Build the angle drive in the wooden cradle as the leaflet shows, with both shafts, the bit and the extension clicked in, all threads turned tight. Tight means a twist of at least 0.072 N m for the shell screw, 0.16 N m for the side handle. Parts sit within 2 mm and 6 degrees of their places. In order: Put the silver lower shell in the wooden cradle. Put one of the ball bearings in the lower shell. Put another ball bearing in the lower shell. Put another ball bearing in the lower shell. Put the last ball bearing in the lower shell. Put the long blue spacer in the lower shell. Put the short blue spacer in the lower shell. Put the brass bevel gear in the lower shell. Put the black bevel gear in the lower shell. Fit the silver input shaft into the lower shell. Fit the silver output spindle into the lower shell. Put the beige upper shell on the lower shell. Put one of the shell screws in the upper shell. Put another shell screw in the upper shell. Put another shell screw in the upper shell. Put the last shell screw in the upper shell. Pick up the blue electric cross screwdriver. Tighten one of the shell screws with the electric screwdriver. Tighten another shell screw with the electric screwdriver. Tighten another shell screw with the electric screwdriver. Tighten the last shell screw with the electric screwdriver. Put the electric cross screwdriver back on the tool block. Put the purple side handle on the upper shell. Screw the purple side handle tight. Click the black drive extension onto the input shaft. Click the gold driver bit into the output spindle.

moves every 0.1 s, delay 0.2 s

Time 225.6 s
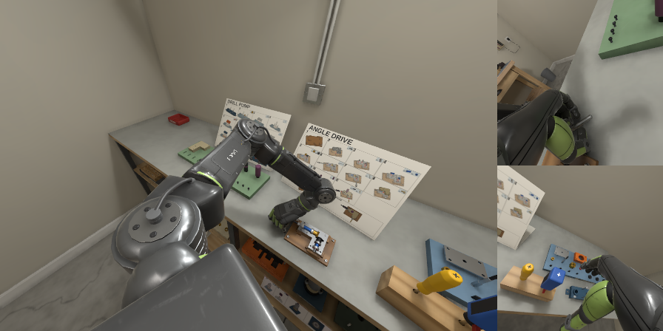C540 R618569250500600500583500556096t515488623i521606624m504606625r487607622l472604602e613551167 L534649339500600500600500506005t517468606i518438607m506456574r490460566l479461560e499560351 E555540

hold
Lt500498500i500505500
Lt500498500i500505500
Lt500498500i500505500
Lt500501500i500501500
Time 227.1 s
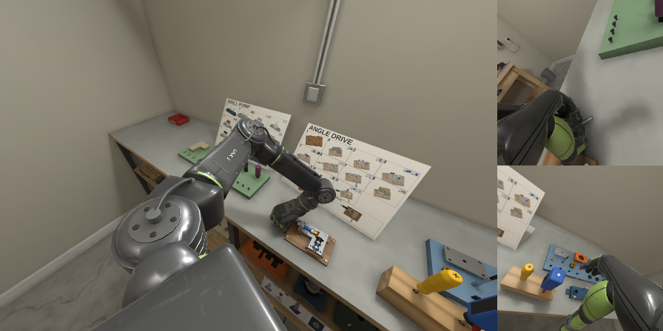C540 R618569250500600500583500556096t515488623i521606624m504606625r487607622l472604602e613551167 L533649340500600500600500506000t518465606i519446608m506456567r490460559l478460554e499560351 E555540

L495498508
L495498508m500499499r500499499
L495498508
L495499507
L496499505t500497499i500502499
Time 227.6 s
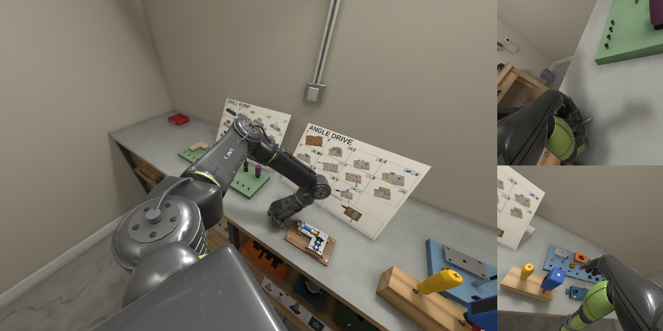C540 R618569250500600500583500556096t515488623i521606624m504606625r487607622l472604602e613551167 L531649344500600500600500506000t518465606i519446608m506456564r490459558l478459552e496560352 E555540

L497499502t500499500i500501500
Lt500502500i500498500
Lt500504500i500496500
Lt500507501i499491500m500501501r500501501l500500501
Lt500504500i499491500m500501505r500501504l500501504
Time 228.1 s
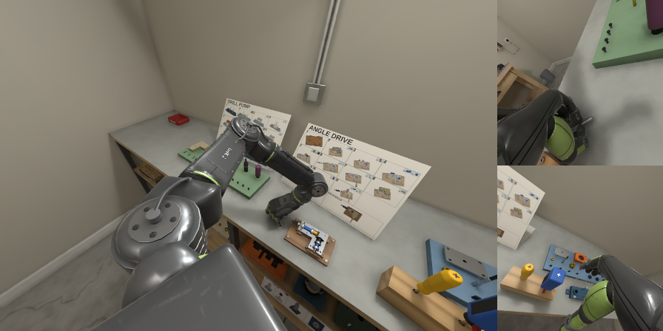C540 R618569250500600500583500556096t515488623i521606624m504606625r487607622l472604602e613551167 L530648346500600500600500506001t518466606i519444608m506455564r490459558l478459552e495560352 E555540

Lm500501507r500501504
Li499498500m500500506l500500503
Lm500500505r500500502
Lr500500502l501500502
Lr500500502
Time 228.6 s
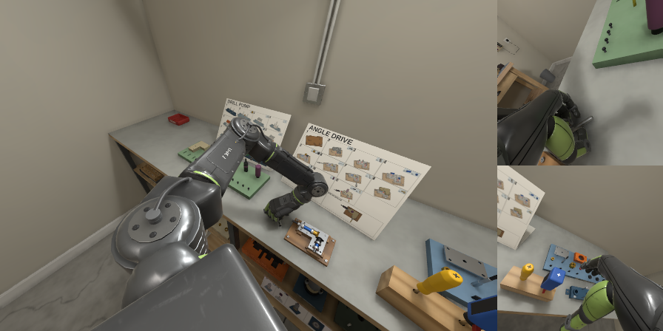C540 R618569250500600500583500556096t515488623i521606624m504606625r487607622l472604602e613551167 L530648346500600500600500506009t518470606i518436608m506457572r490460562l478460556e495560352 E555540

Lr500500502
Lr500500502l500500501
Lr500500502
L500499496l500501501
L500499494
L500499492
L499499492
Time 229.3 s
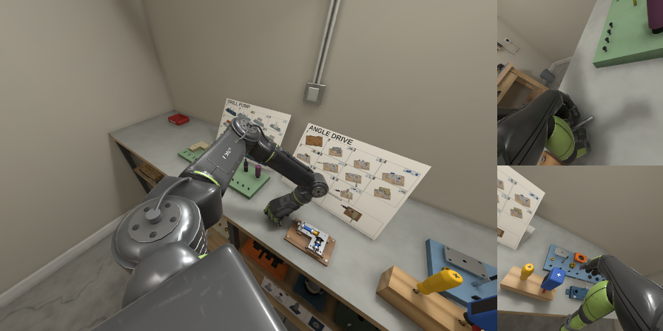C540 R618569250500600500583500556096t515488623i521606624m504606625r487607622l472604602e613551167 L530648345500600500600500506009t518470606i518436608m507457574r490460566l478461559e495560352 E555540

L499499492
L500499493
hold
hold
hold
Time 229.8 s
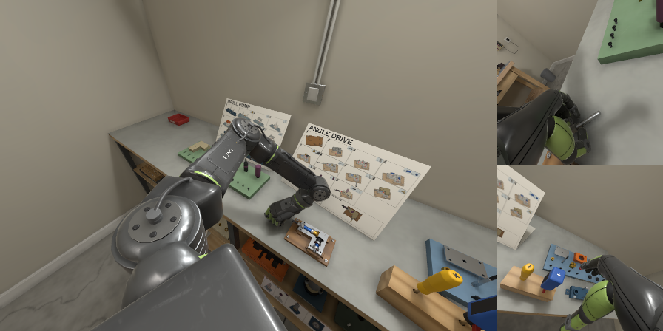C540 R618569250500600500583500556096t515488623i521606624m504606625r487607622l472604602e613551167 L531648341500600500600500506009t518470606i518436608m507457574r490460566l478461559e495560352 E555540

L499500499
L500500498t500495500i501505500
hold
Li501506500
Li501506500
Lt500499500i501505500
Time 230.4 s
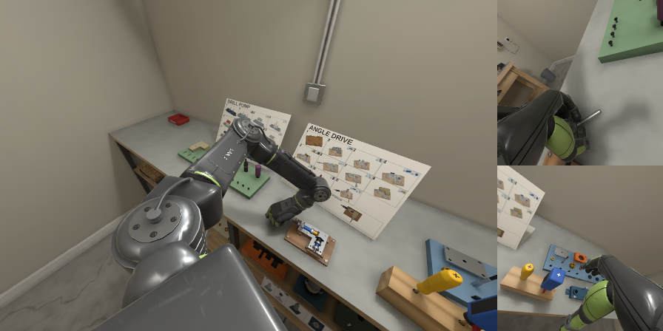C540 R618569250500600500583500556096t515488623i521606624m504606625r487607622l472604602e613551167 L531649341500600500600500506003t518466606i518440608m507457574r490460566l478461559e496560352 E555540

Lt499498500i500506499
Lt500497500i500502499
Lt500500499
Lt501498498i501503498m500500499r500500498l501500499
L499500500t501496497i501506497m500500497r500500497l501500497
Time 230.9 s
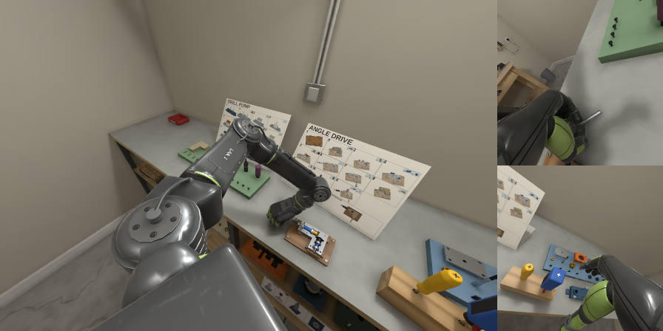C540 R618569250500600500583500556096t515488623i521606624m504606625r487607622l472604602e613551167 L531649341500600500600500506000t517464607i519446608m507457574r490460566l478461559e496560352 E555540

Lr500500497
Lt500494497i501506497m500500497r500500497l501500497
Lm500500497r500500497
Li501506497m500500497r500500497l500500498
Lm500500497r500500497l500500498
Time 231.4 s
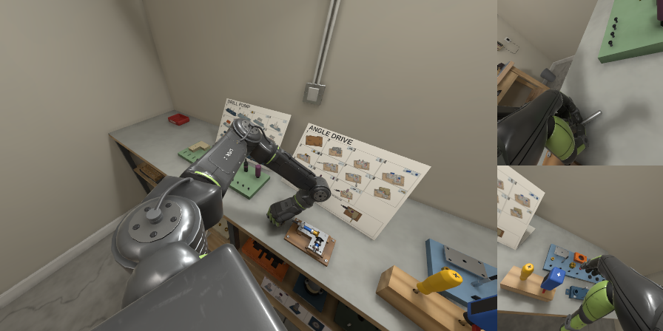C540 R618569250500600500583500556096t515488623i521606624m504606625r487607622l472604602e613551167 L531649341500600500600500506000t518464606i519447608m507457570r490460562l479461556e496561352 E555540

L499499499
L499496499m500500497r500499497l500499498
L499493499
L500491499
L500490499m500499498r499499499l500499499e501494500
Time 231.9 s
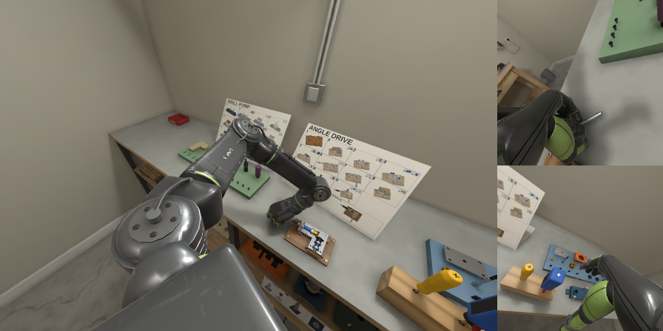C540 R618569250500600500583500556096t515488623i521606624m504606625r487607622l472604602e613551167 L531648341500600500600500506000t518464606i519447608m507456565r490460558l479460553e496560352 E555540

L499490500e501493500
L499490500
L499491500m500499499r500498499l500499499
L499490499
L499491499
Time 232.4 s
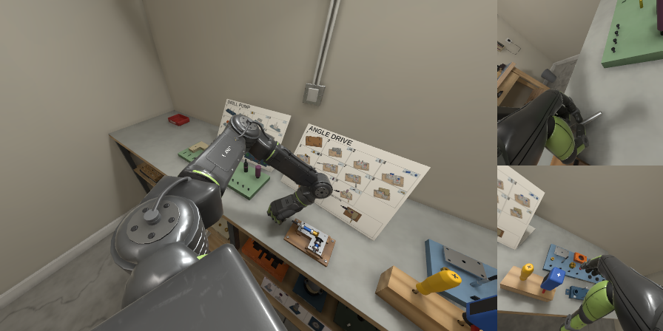C540 R618570250500600500583500556096t515488623i521606624m504606625r487607622l472604602e613551167 L531644341500600500600500506000t518464606i519447608m507455563r490459557l478459551e495558352 E555540

L500492499
L500495499
hold
hold
L500492497
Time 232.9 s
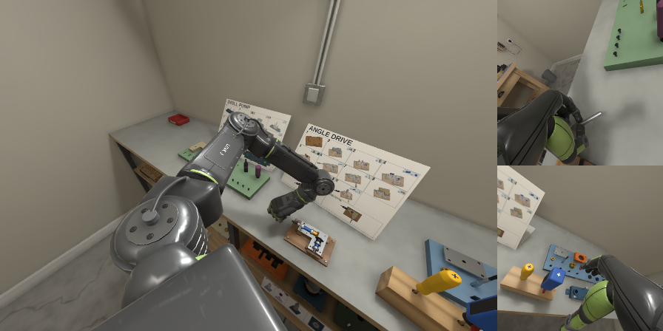C540 R618570250500600500583500556096t515488623i521606624m504606625r487607622l472604602e613551167 L531641341500600500600500506000t518464606i519447608m507455563r490457556l478458551e494556352 E555540

L502487493501502500500
L507486482502507500500
L511489470502512500500
L514493463503517500500e529495490
L515496461504520500500e534496487
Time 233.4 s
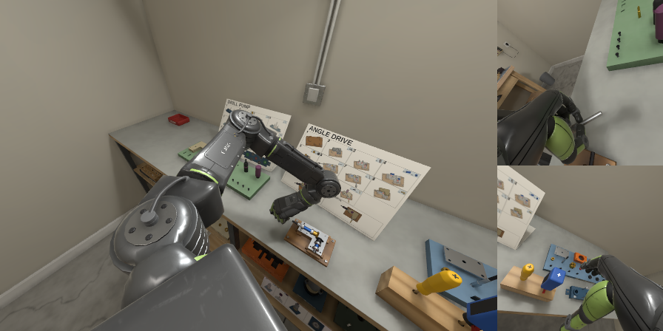C540 R618570250500600500583500556096t515488623i521606624m504606625r487607622l472604602e613551167 L533637336500600502600500499000t518464606i519447608m507455563r490457556l478458551e495555352 E555540

L515498460504521499500e536498484
L514499460503522499500e537499481
L514499461503522499500
L515499461503520498500
L514505463502517498500
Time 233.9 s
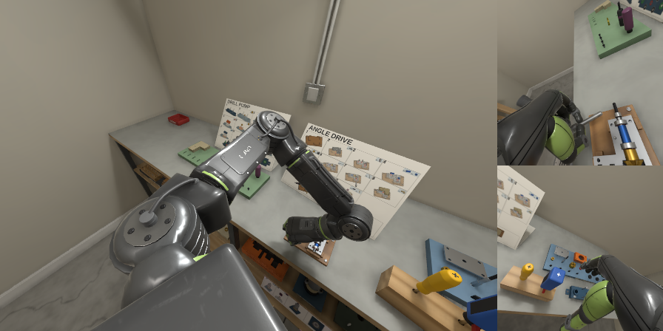C540 R618570250500600500583500556096t515488623i521606624m504606625r487607622l472604602e612551167 L541635315503600508593500462000t518464606i519447608m507455563r490457556l478458551e513553345 E555540

L512509467502514498500
L507513479501509499500
L502513491
L499508498
hold
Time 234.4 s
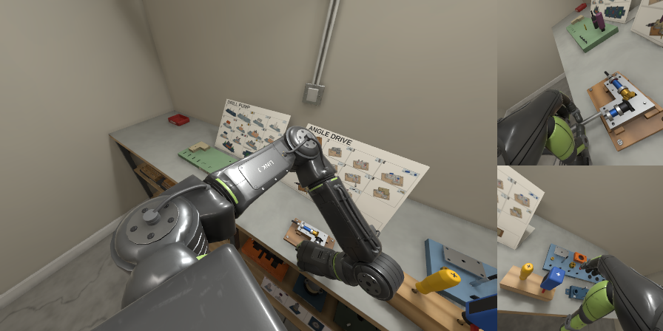C540 R618570250500600500583500556096t515488623i521606624m504606625r487607622l472604602e612551167 L547640300507599510580500440000t518464606i519447608m507455562r490457556l478458551e528557333 E555540

hold
L499499500
hold
L500502501
L501505502499500501500
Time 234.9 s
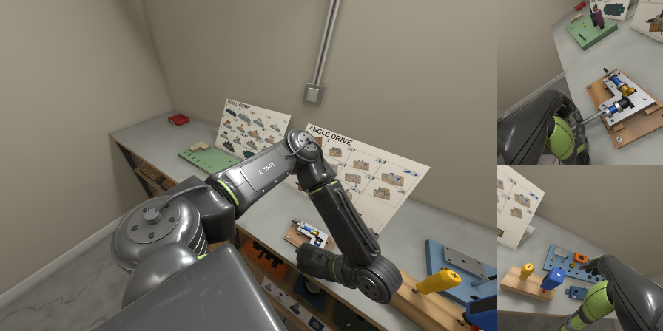C540 R618570250500600500583500556096t515488623i521606624m504606625r487607622l472604602e612551167 L547641300508599510580500440000t518464606i519447608m507455562r490457556l478458551e529559332 E555540

L501505502
L500504502
L500502503
L501500504t501495498i501507496
L502499505
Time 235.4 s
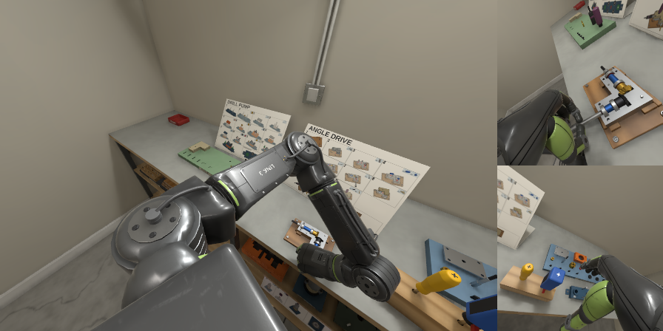C540 R618570250500600500583500556096t515488623i521606624m504606625r487607622l472604602e612551167 L548644300506599509580500440000t518464606i519447608m507455562r490457556l478458551e529560332 E555540

L502498504
L501498503
L500499501
hold
hold
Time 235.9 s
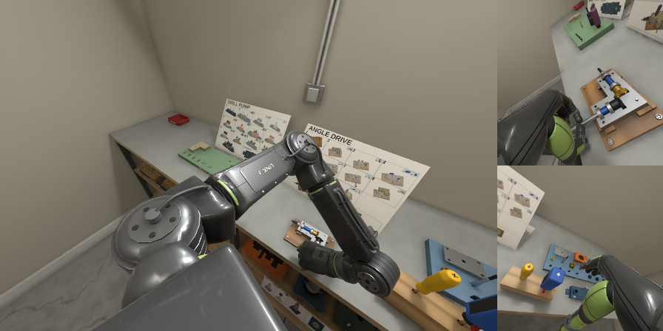C540 R618570250500600500583500556096t515488623i521606624m504606625r487607622l472604602e612551167 L550644302506599509580500440000t518465606i519447608m507455562r490457556l478458551e529560332 E555540

L500499502
L502499504
L503499506
L503499507
L503498507
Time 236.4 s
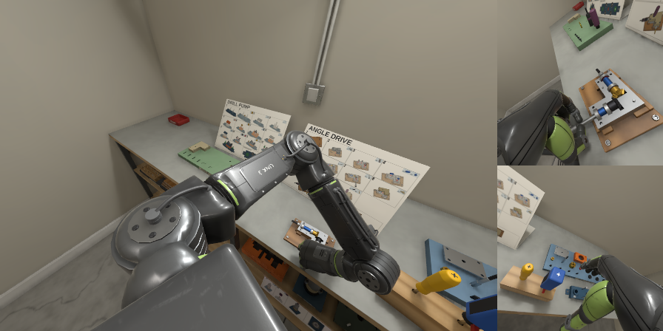C540 R618570250500600500583500556096t515488623i521606624m504606625r487607622l472604602e612551167 L551644303506599509580500440000t518465606i519447608m507455562r490457556l478458551e529560333 E555540

L503498506
L503499505
L503499505
hold
hold
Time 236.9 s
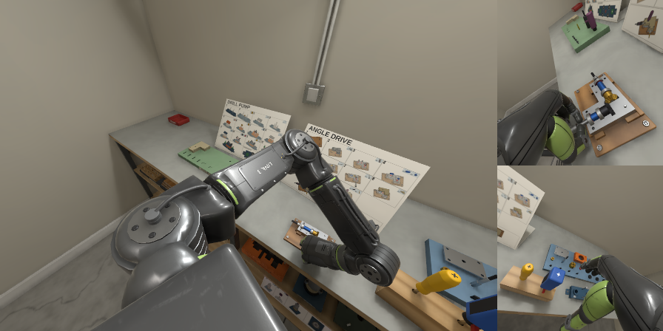C540 R618570250500600500583500556096t515488623i521606624m504606625r487607622l472604602e612551167 L553644306507599509580500440000t518465606i519447608m507455562r490457556l478458551e528559333 E555540

hold
hold
hold
hold
hold
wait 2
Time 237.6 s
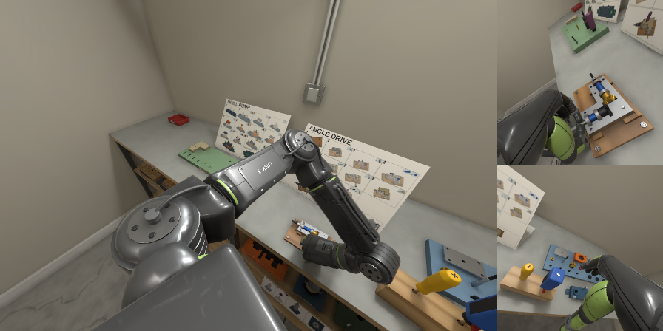C540 R618570250500600500583500556096t515488623i521606624m504606625r487607622l472604602e612551167 L553643307507599509580500440000t518465606i519447608m507455562r490457556l478458551e528559333 E555540

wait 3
Lt500497499i501503498
Lt500501500i500499500
Lt500503500i500498500
Lt500505501i499496500
Lt499510501i498487499m500501503r500501502l500501502
Lt500505501m500502507r500501504l500501503
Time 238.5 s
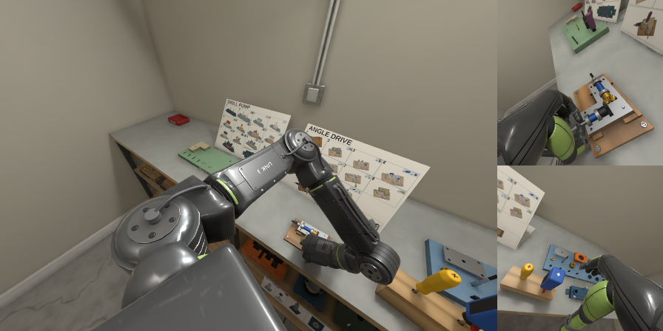C540 R618570250500600500583500556096t515488623i521606624m504606625r487607622l472604602e612551167 L553643307507599509580500440001t518467606i519446608m507455562r490457556l478458551e528559333 E555540

Lt500502500m500502507r500503505l501502506
Lt500499499i500498500m500500507r500501506l500501504
L499496500t500500499m500500505l500500503
L499491500r500499503l500500502
L499484500r500500502e500487501
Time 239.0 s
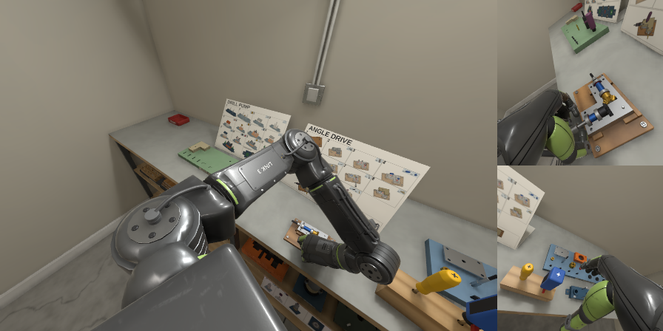C540 R618570250500600500583500556096t515488623i521606624m504606625r487607622l472604602e612551167 L553643307507599509580500440012t517472606i517433607m507457572r490459563l478460557e528559333 E555540

L499478501l501500501
L499478500r500501501l501500501
L499481500
L498488500r500500501l500501501
L499495500
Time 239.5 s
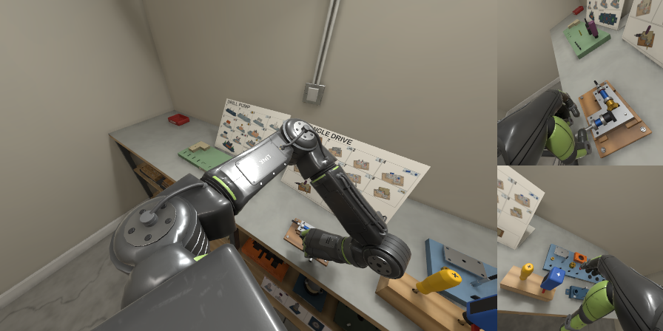C540 R618570250500600500583500556096t515488623i521606624m504606625r487607622l472604602e612551167 L553633307507599509580500440012t518473606i518433607m507457574r490460566l479460559e527552335 E555540

hold
L499499500
hold
Lt505498502i499496503m499500502
Lt527484502i499478509m499497519r500501508l500500502
Lt543466494i501452507m497465548r498488538l500500516
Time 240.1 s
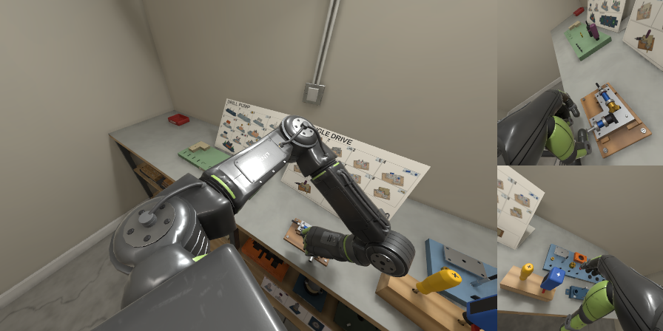C540 R618570250500600500583500556096t515488623i521606624m504606625r487607622l472604602e612551167 L553632307507599509580500440012t518473606i517433608m507457574r490460566l478461559e526551335 E555540

Lt541450480i505438490m498412539r493443552l492475541
Lt517445469i509453483m499398504r493401522l483430533
Lt493455471i508477486m501430478r495413491l482423508
Lt488475483i505492493m501482489r500464486l487451487
Lt494492494i501500501m501500500r500493494l495485489
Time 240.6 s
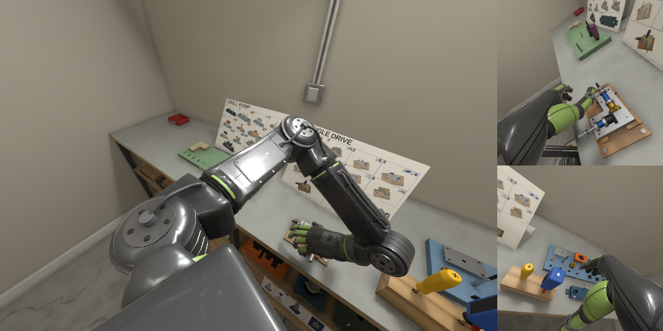C540 R618570250500600500583500556096t515488623i521606624m504606625r487607622l472604602e612551167 L553632307507599509580500440036t569413585i523363603m504361615r483381616l466413605e526551335 E555540

Lt498507506i494523519m500524514r500509506l497496496
Lt494523513i490557528m499574511r502548515l503521511
Lt483536512i493579520m501592480r506587492l513562506
Lt471544501i498561505m503569453r506580455l518573479
Lt473535496i500530497m503528461l513549460
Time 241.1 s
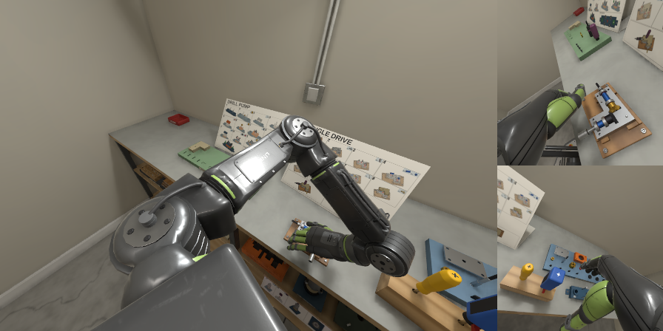C540 R618570250500600500583500556096t515488623i521606624m504606625r487607622l472604602e612551167 L553632307507599509580500440000t553413585i517402626m503409624r485398619l461398600e526551335 E555540

Lt483521494m501506484r500509472l509516469
Lt491509497i500504499m500501493r501501491
Lr501500495l501500494
L498496500498497498500t498502499i501504499
L497491499496492496500l500499497
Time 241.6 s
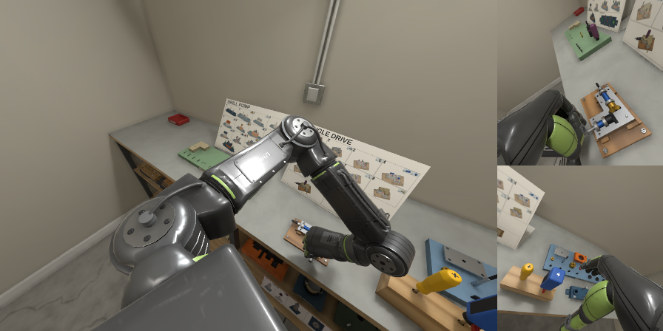C540 R618570250500600500583500556096t515488623i521606624m504606625r487607622l472604602e612551167 L553632307507599509580500440000t523454582i517448626m506456576r490460568l478462564e526551335 E555540

L495491497494485492500t499501499
L492496494492477488500
L490502492492473485500
L490505491493472483500
L491506491495472482500e475505515
